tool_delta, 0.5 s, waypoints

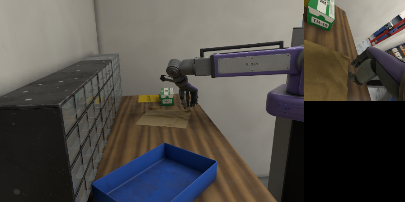R 168 362 1160, 4 100 -8, 66 4 75, 23, tips 15 28 122, 21 66 123, 4 67 123, -12 67 120, -28 71 108. Camera 423, -1 28 96, 100 3 0

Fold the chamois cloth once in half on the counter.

R531549512502503502499t500500500i500500500m500500500r500500500l500500500
